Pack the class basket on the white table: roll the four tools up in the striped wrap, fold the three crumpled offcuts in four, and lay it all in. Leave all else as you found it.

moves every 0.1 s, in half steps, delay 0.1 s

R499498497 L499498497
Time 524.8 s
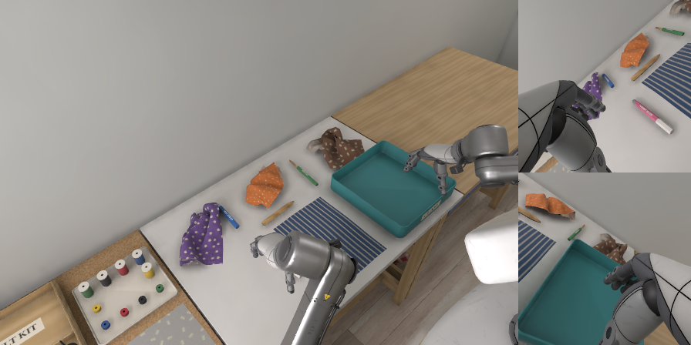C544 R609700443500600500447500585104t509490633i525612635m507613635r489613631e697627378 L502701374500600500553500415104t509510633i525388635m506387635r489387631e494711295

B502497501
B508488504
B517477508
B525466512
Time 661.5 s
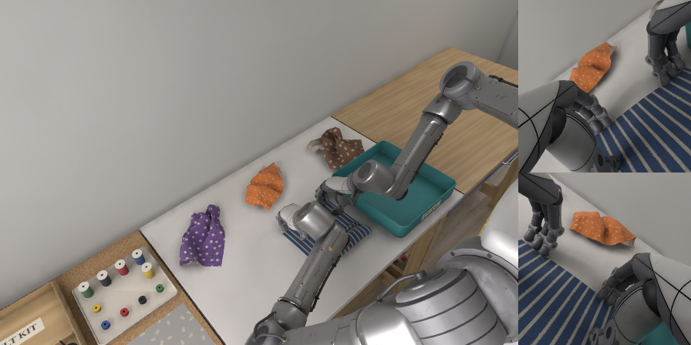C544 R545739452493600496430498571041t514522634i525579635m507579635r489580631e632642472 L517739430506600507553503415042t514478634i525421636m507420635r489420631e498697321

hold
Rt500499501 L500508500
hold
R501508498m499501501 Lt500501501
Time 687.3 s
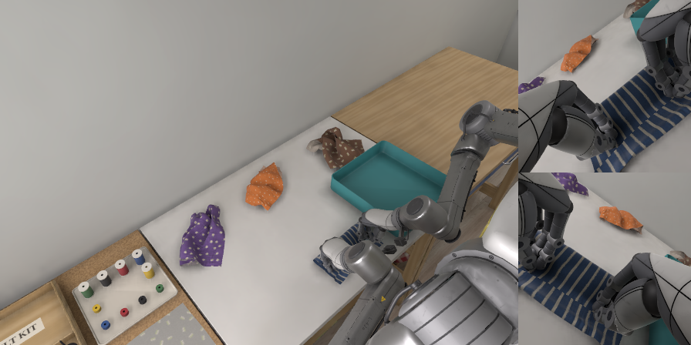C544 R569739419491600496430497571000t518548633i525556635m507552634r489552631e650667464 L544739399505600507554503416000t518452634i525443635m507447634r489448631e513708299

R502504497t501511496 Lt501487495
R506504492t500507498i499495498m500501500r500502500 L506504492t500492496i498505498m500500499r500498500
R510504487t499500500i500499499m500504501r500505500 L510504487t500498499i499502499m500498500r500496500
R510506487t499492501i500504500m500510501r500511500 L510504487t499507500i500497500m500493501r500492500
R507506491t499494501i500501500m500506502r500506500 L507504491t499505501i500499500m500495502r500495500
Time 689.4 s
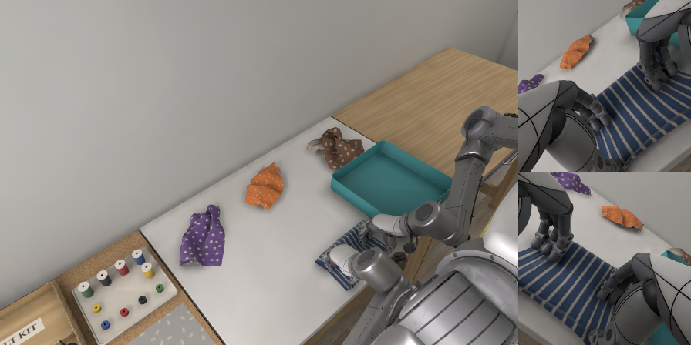C544 R573739413491600496430497572046t514519633i525579635m506584635r489580631e651670462 L549739394506600507554503416053t513483633i524415635m506414635r489419631e516709295

R508506493t497480499i500511499m500512500r500506500 L505504494t497519499i500489500m501487500r500493500
R508508493t497480499i500510499m500512500r500505500 L503504492t499502501i500500501m500498501r500499500
Rt497481500i500509500m500511501r500504500 Lt501483500i500510500m500507500r500503500
Rt499499501i500496500m500502501r500499500 Lt503467496i499519498m500513499r500504500
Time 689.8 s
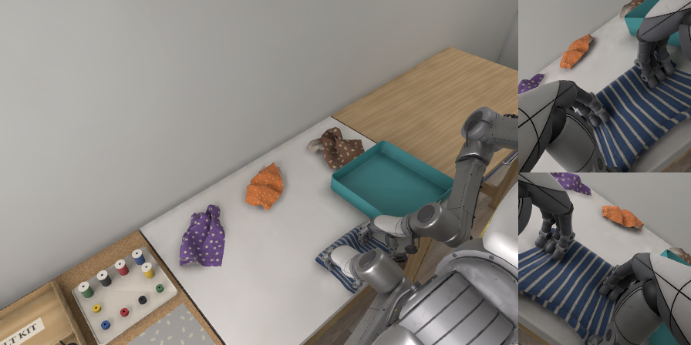C544 R574739412491600496430497572063t512510633i525590635m506590634r489586631e651671462 L550739393506600507554502416060t512488634i525414635m506410635r489415631e516709294

Rt501520499i499485499m500493500r500496500 L501506498t503462492i499520496m500513498
Rt503538494i499477497m500484498 Lt502474493i499515497m500511498r500503500
Rt503540493i499481497m500487498 Lt499493499i500508499m500509500r500506500
Rt502526494i499487498m500489499r500496500 Lt497507503i500501501m500506501r500509500
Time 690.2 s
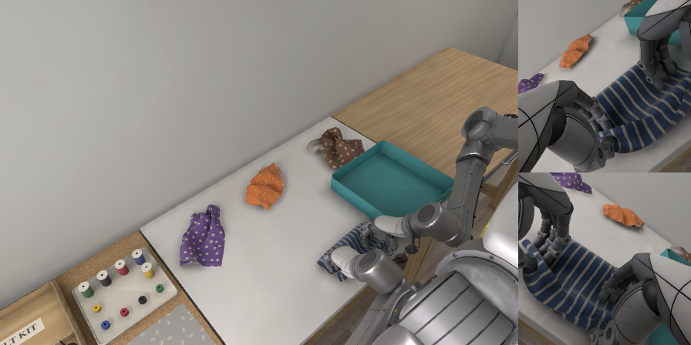C544 R574740412492600496430497571021t517538630i524570633m506580633r489583631e651671462 L550740393505600507554503416007t519453627i524434632m506425633r489420631e516709294

Rt499505500i500494500m500492501r500493500 Lt497511505i501498502r500511500
Rt497492504i501500502r500490500 Lt497509504m500502502r500510500
Rt496484505i501504503m500497502r500489500 Lt498507502i501498501
Rt497483504i501505502r500490500 Li500499501r500504500
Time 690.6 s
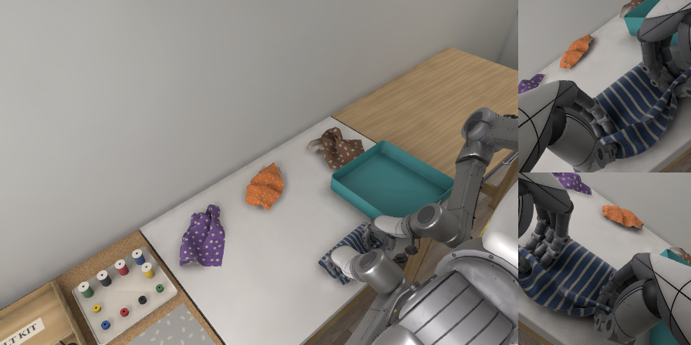C544 R574740412491600497430496571015t517538632i524566634m506572633r489573631e651671461 L550740393505600507554503416017t516464633i525432634m506429634r489432631e516709294

Rt498489502r500492500 Lt499504501m500501501r500503500
Rt499493502 Lt499503501
Rm500500501 Lt499503501
R502504497
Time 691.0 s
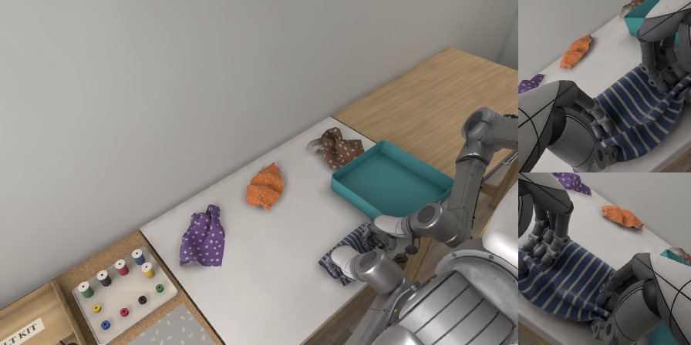C544 R574739412491600496430497571022t516532633i525569635m506571634r489565631e651671462 L550740393505600507554503416020t516467633i524431635m506430635r489435631e516709294

L501502496
R502500497i500499501 L501500496t499503501
R502494497 L502494497
R501488498498500499500t499497500i500499500m500499500 L501488498498500499500
R501482498t500501500i500499500r500499500 L501482498r500501500
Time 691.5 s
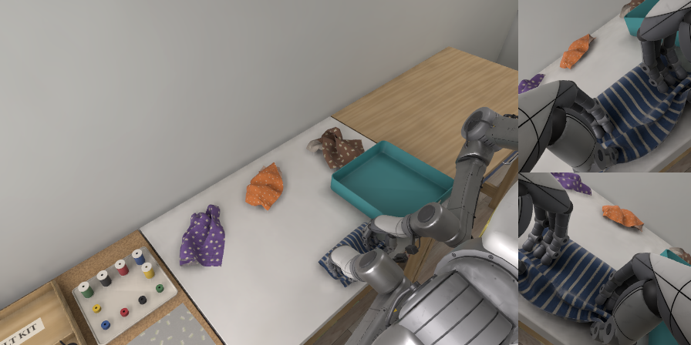C544 R574739412492600496430497571026t515528634i525569636m506571635r489565631e652671462 L550739393506600507554503416022t515469634i524431635m506430635r489435631e516709294

R501480498498500499500i500504500m500501500r500508500 L501478498498500499500t500501500i500497500m500499500r500493500
R499478502498500499500t500498500i500507500m500505500r500510500 L499478502497500498500t499504500i500494500m500495500r500489500
R496478505497500498500t499494500i500510500m500508500r500514500e490478513 L496478505497500498500t499507500i501491500m500492500e488494518
R492476507495500496500 L494476508498500496500t499507500m500493500r500491500
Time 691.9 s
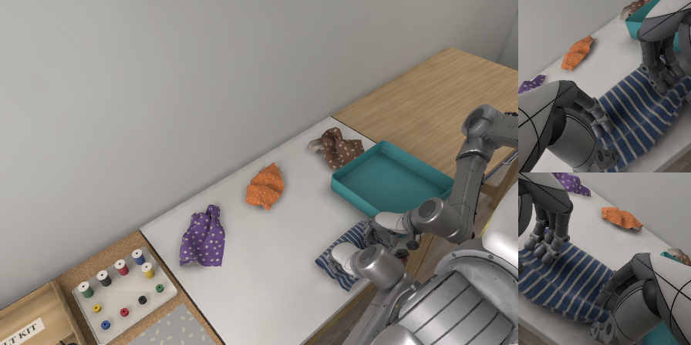C544 R574734413493600494430499572032t515526634i525575635m506575635r489574631e651668463 L549734393507600505554500416031t515473634i525426635m506426635r489426631e515709297

R490474510495500496500 L490474510495500496500r500495500
R490474513495500496500 L488474511495500496500
R490474513495500496500 L489474514495500496500
R493480509 L493480509495500496500
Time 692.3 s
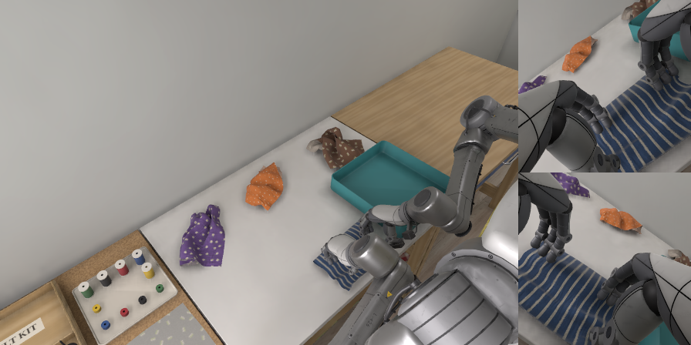C544 R572730415496599491430504571040t514523634i525579636m506579635r489579631e650662466 L547730396510599502554496416039t514477634i525422635m506422635r489421631e513708302

R493486505497500498500 L495484506
R496492502
hold
hold
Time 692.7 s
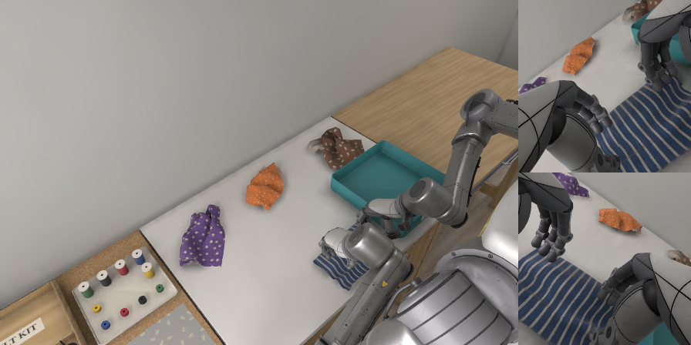C544 R571727416497599489430506571040t514523634i525579636m506579635r489579631e650660467 L546727397511599500554494416039t514477634i525422635m506422635r489421631e513708304

L500500500t500501500i500498500m500499500r500499500
R497500500t499496500i500504500m500504500r500504500 L499500502t499504500i500495500m500495500r500496500
R495500503502498501500t499493500i500507500m500507500r500507500 L496500505t499507500i500492500m500492500r500492500
R492500504500498503500t498490500i500510500m500510500r500510500 L497500508503500500500t498510500i500490500m500490500r500490500
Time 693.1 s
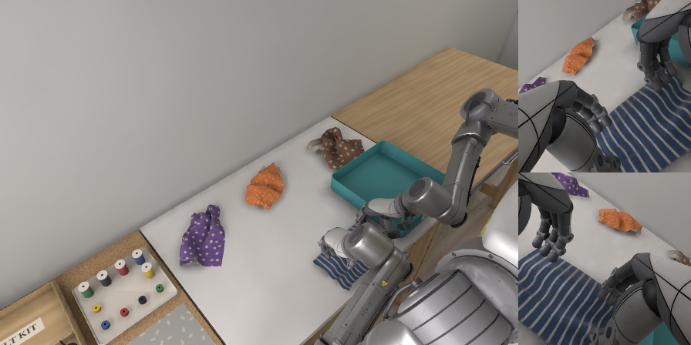C544 R570727417497599489430506571049t513518634i525584636m506584635r489584631e649660467 L546727398511599500554494416050t513482634i525416635m506416635r489415631e513707305

R491502505500498503500t498489500i500511500m500511500r500511500 L497502508504500498500t498511500i500489501m500489500r500489500
R491502508500498503500t498489500i500511500m500511500r500511500 L497502508504498498500t498511500i500489501m500489500r500489500
R491502508500498503500t498489500i500511500m500511501r500511500e499490504 L497502508t498510500i499490500m500490500r500490500
R491502505499498504500r500507500 L497502510503500500500
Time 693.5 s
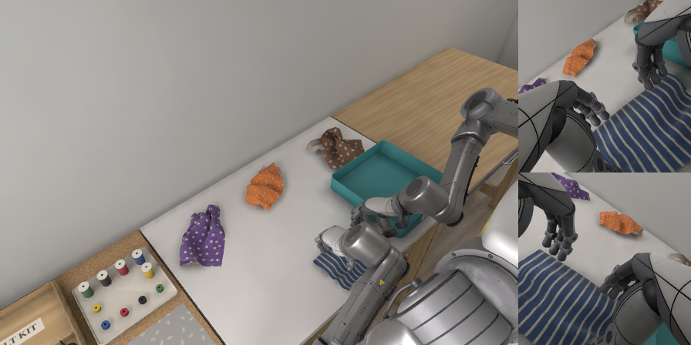C544 R568728419495599489429504570073t511506634i525596636m506596635r489597632e650659468 L545728400512599502554495416074t511494634i525404636m506404635r488403632e513707305

R491502505499498504500m500504500 L497502510503500500500
R491502508500498503500 L497502508503498500500i500499500
R489500507500498503500 L497502508503498500500
R491500505500498503500 L495502509504500498500
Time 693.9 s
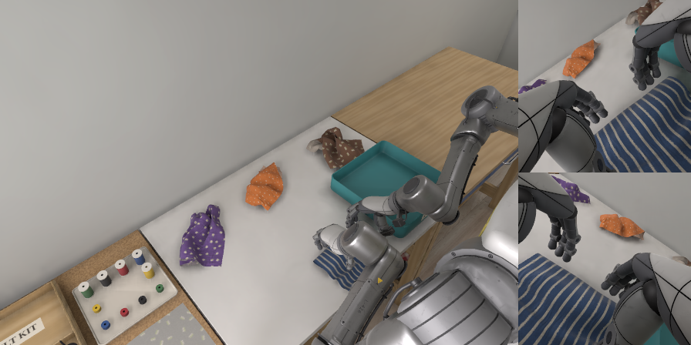C544 R565729420493599488427503569082t511502634i525600636m507600635r489600632e650658468 L544729403513599504555497416081t511497634i525400635m506401635r488400632e513707305

R492502504500498503500 L495502509504500498500
R492504504500498503500 L497502508
R493506502499498504500 L501504506503498500500
R494506501499500504500 L501506506506500499500e494498498
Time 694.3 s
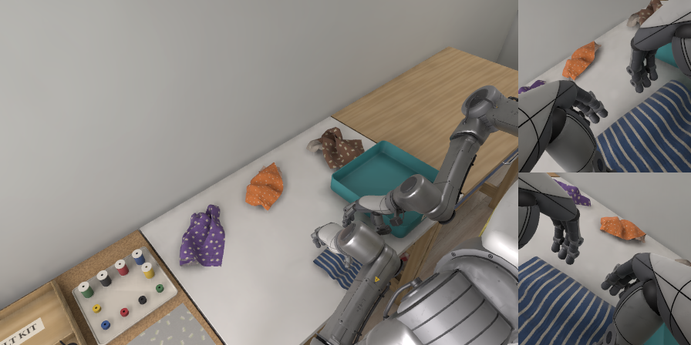C544 R564730421491599488426502568082t511502634i525600636m507600635r489600632e651658468 L544729405513599506555498417081t511497634i525400635m506401635r488400632e513707305

R494508501 L501508506
R494508501500500503500 L499508504504500498500
R494508501499500504500 L499508504
R496510499 L499510502503500500500
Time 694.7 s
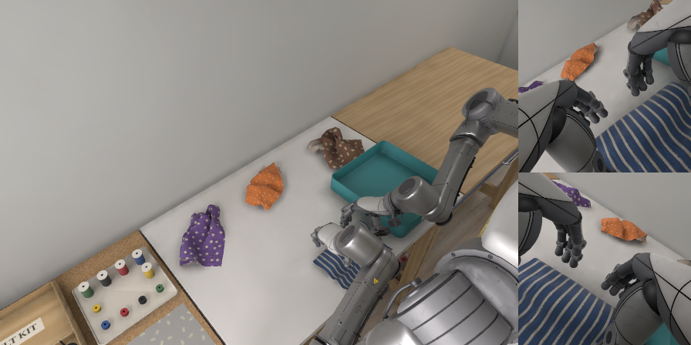C544 R562732422488599488427500568082t511502634i525600636m507600635r489600632e651660467 L544732406515599509555500416081t511497634i525400635m506401635r488400632e512707304

R498514499e500506497 L500514500
R500516497e498504499 L501518498
R501518498e500506497 L501518498
R501518498e501510496 L500518497
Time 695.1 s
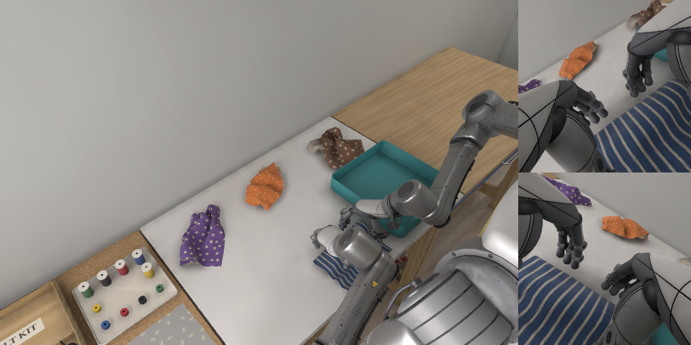C544 R562735422488599487427500568082t511502634i525600636m507600635r489600632e651662467 L544735406514598509555500416081t511497634i525400635m506401635r488400632e513708303

R501518498e501510496 L501518498
R500518497e501510496 L501516498
R500514497e501508496 L501512498
R501508498e501504498 L500508497
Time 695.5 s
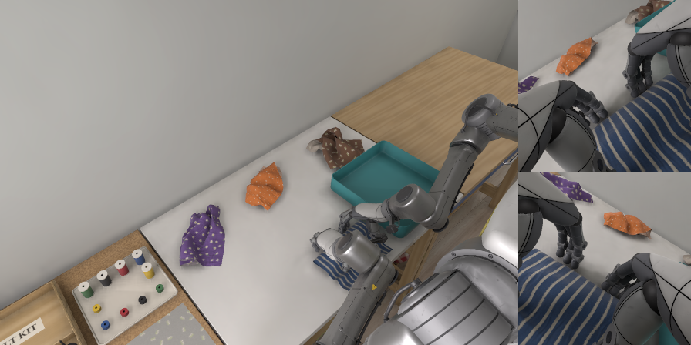C544 R562739422488599488427500568081t511502634i525600636m506600635r489600632e651664465 L544739406514599510555500416081t511497634i525400635m506401635r488400632e514708302

Rt500503500i500499500m500499500r500497500e500502500
R501502498t500507500i500497500m500498500r500495500
Rt500507500
Rt500505500i500497500m500496500r500496500 L500500500
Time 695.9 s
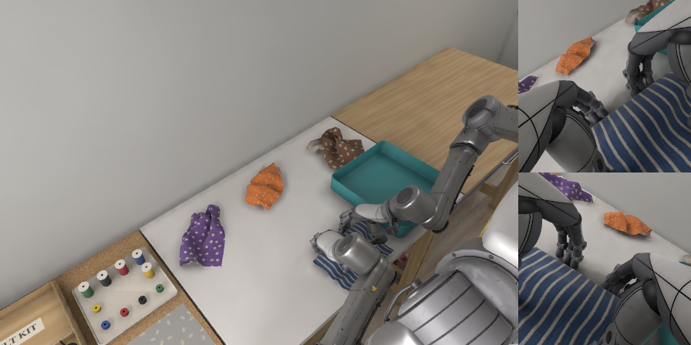C544 R562739422488599488427499568075t511507634i525598636m507599635r489596632e651664465 L543739406514598510555500416081t511497634i525400635m507401635r488400632e514708301

Rt500502500i500497500m500496501r500496500 Lm500499500
Rm500495501r500496500
Rr500497500
Rt500499500r500498500
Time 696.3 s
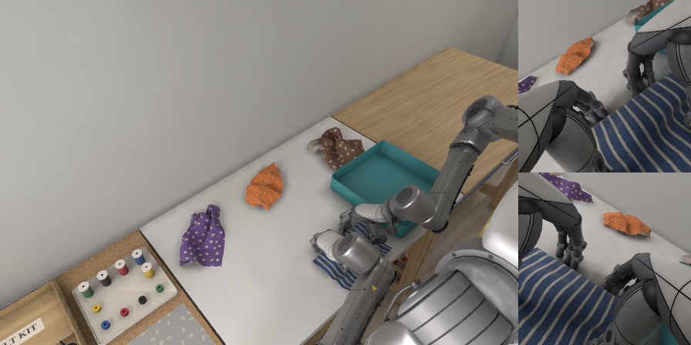C544 R562739422488599488427499568071t512509634i525595636m507598635r489591632e651664465 L543739406514599510555500416081t511497634i525400635m507401635r488400632e514708301

Rr500498500 Lt500501500i500501500m500500501
Rt500504500i500497500m499495500 L501500498t500497500i500504500m500504501r500504500
Rt500505500i500496500 Li500505500m500505500
Rt500506500 Li500505500r500504500
Rt500505500i500496500m500494500r500498500 Lt501497500i500505500m500505500r500505500
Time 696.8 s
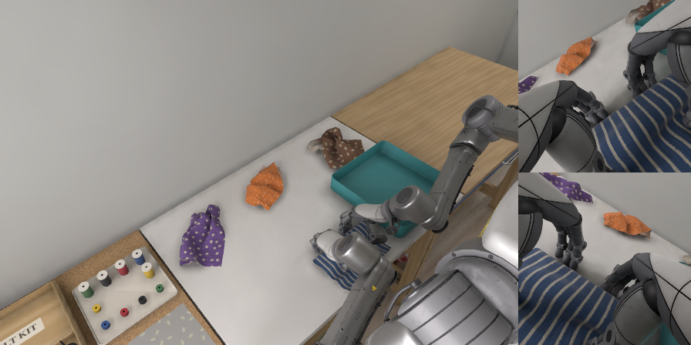C544 R562739422488599488427499568066t512512634i525592636m507596635r489590632e651664465 L543739406514599510555501416075t511495634i525405635m507404635r488404632e514708301

Rt500505500i500496500r500497500 Lt501496500i500505500m500505500
Rt500504499m500493500r500496500 Li500505500r500505500
Rt500504499i500496499m500494500r500496500 Lt501496500i500505500m500505500r500505500
Rt500504499i500496499m500494500r500496500 Lt501496500i500505500m500505500r500505500
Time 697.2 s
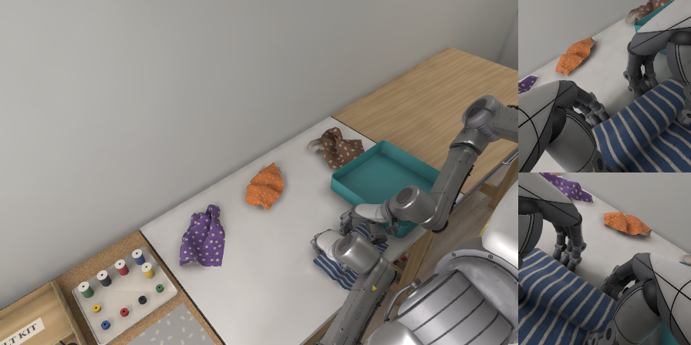C544 R562739422488599488427499568055t513518634i525588635m507590635r489586632e651664465 L543739406514598510555500416065t512491634i525411635m507408635r489410632e514708301

Rt500504500i500495500m500494501r500496500 Lt501496500i500505500r500505500
Rt500504500i500496500m500495500r500496500 Lt501496500i500505500m499505500r500505500
Rt500504500i500496500m499495500r500496500 Lt501496500i500505500m499505500r500505500
Rt500504500i500496500m499495500r500496500 Lt501496500i500505500r500505500
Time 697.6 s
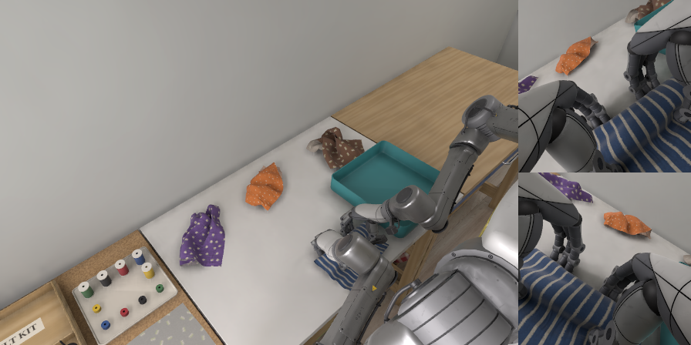C544 R562739422488599488426499568046t514522634i525583635m507585635r489581632e651664465 L543739406514598510555500416056t512487634i525417635m506413635r489416632e514708301

Rt500504500 Lt501495500i500505500m500504500r500505500
Rt500504500i500496500m500496501r500497500 Li500505500m500504500r500505500
Rt500504499m500496500r500497500 Lt501495500i500505500m500504500r500506500
Rt500504499i500495499m500496500 Lt501495500i500505500m500504501r500506500
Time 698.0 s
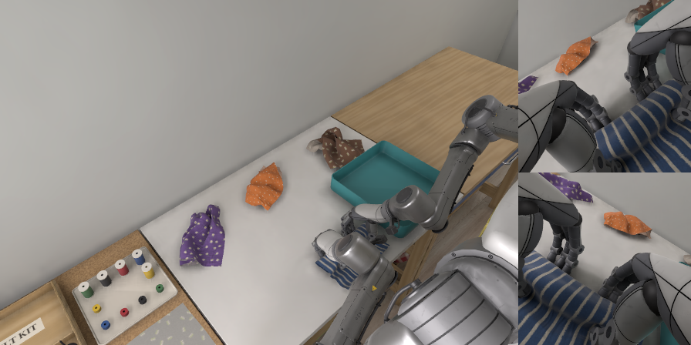C544 R562739422488599488427499568043t514523634i525582635m506582635r489578632e651664465 L543739406514598510555500416048t513484634i525421636m506417635r489421632e514708301

Rt500505499m500496500r500497500 Lt501495500i500506500m500504501r500506500
Rt500504499 Lt501495500i500506500m500504501r500506500
Rt500504500i499497500 Lt501495500i500501500m500505500r500506500
Rt500503500i500497500m500498500r500498500 Lt501495500m500506500r500506500
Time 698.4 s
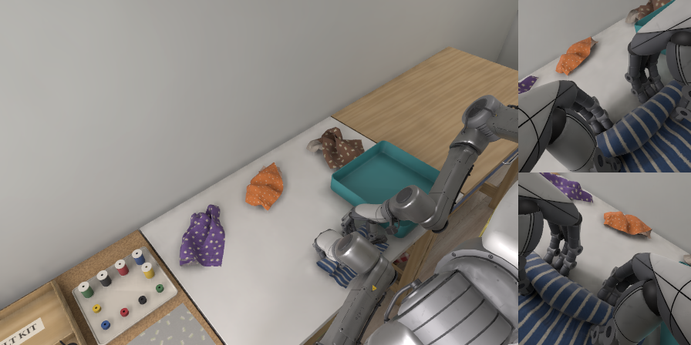C544 R562739422488599488427499568035t515527633i525578634m506579635r489575632e651664465 L543739407514598510555500416040t514479634i525426636m506421636r489429632e514708302

Rt500502500 Lt501495500m500506500r500506500
Rt500503500i500497500m500497500r500498500 Lt501495500m500505500r500506500
Rt500503500i500497500 Lt501495500m500505500r500506500
Rt500503500r500498500 Lt501494500m500505500r500506499
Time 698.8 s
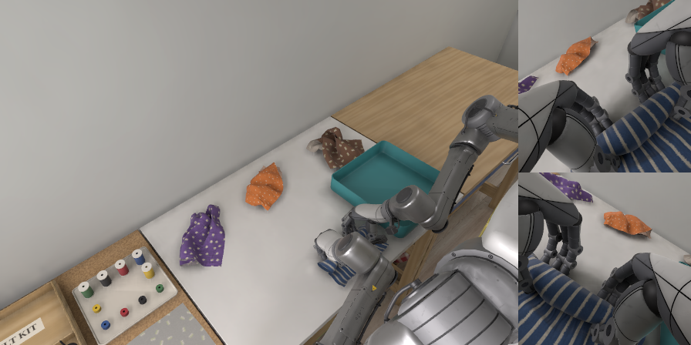C544 R562739422488599488427499568031t515529633i525576635m507577634r489573631e651664465 L543739406514599510555500416033t514475634i525424636m506428635r489435632e514708301

Rt500503499i500497500m500497500r500497500 Lt501494500m500505500r500507499
Rt500503499 Lt501493500m500505500r500507499
Rt500503499i499497499 Lt501497499m500505500r500505499
Rt500502500i499497500m500498500 Lm500506500r500502499
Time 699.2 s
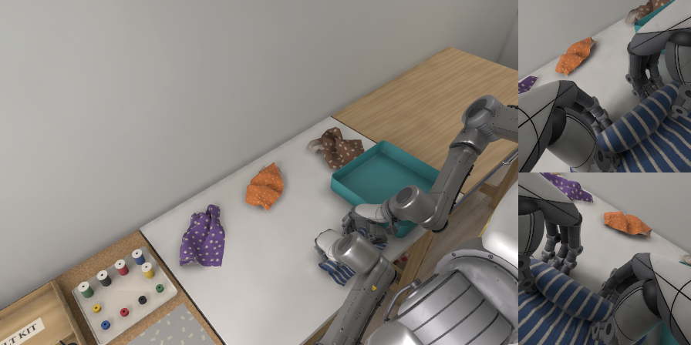C544 R562739422488599488427499568027t515531633i525575635m507574634r489571631e651664465 L544739406514599510555500416030t514475635i525424636m507433636r489438633e514708302

Rt500502500r500499500 Lm500506500
Rt500502500 Lm500506499
Rt500503499i500497499m500498500r500498500 Lm500507499
Rt500503499 Lt501492499i500504499m500503498r500498499
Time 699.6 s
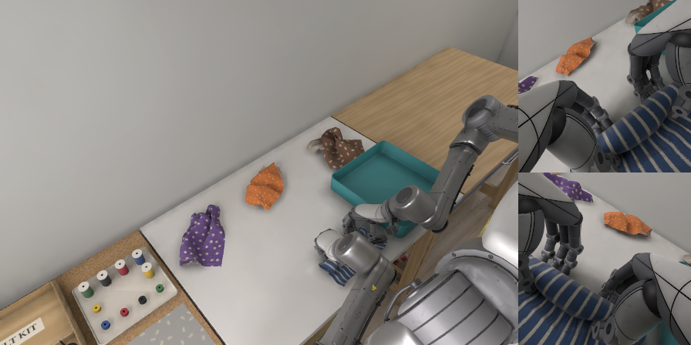C544 R562739422488599488427499568026t515531633i524573635m507573634r489570631e651664465 L543739407514599510555500416030t514476635i525424636m507435636r489439632e514708302

Rt500503499 Lt501488498i500506499m500504498
Rt500503500i500497500 Lt501488498
Rt500503500 Lt501489498r500501500
Rt500503500 Lt501489498r500501500
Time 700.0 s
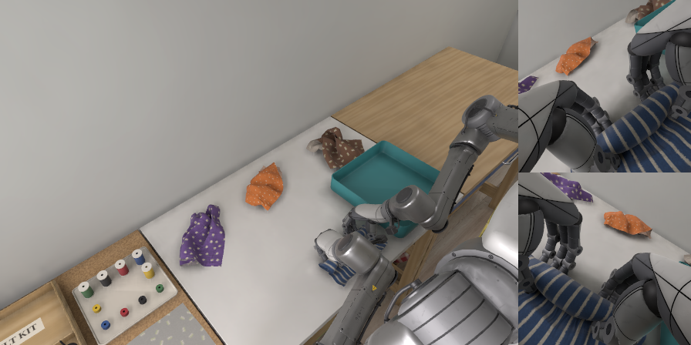C544 R562739422488599488427499568025t515531633i525573635m507572634r489569631e651664465 L544739406514599510555500416027t514475635i525430635m507434636r489437631e514708302

Rt500504499m500498500r499499500 Lt501489498
Rt500505499i500496499 Lt501489498
Rt500505499r500499500 Lt501489498
Rt500505499r500499500 Lt501489498i500501499m499506498
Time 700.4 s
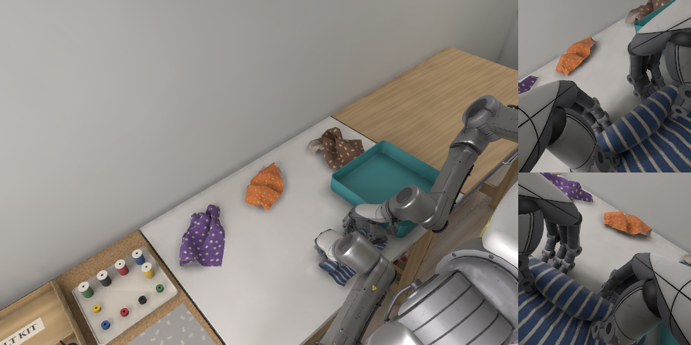C544 R562739422488599488427500568025t515531634i525572635m507572635r488568631e651664465 L544739406514599510555500416027t514475635i525430635m507434636r489437631e514708302

Rt500505499m500498500 Lt501489498
Rt500505499 Lt501489498i500501500
Rt500505499 Lt501489498
Rt500505499 Lt501489498
